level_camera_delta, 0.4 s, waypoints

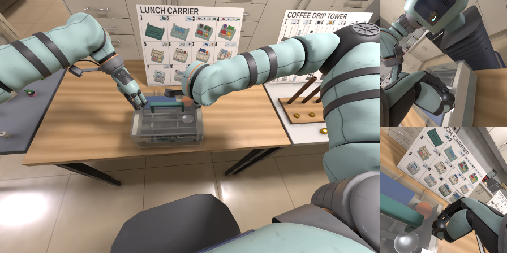R 52 381 318, 0 100 0, 24 0 97, 18, tips 13 22 105, 18 53 105, 3 53 106. L -156 380 299, 1 100 -1, -84 1 54, 18, tips 13 -23 104, 18 -54 105, 3 -54 105. Base. Camera 504, 6 86 50, 100 -6 0

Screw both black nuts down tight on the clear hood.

R500500499500500500501t500499500i500501500m500501500 L500498499500500500501t500501500i500499500m500499500 B500500500
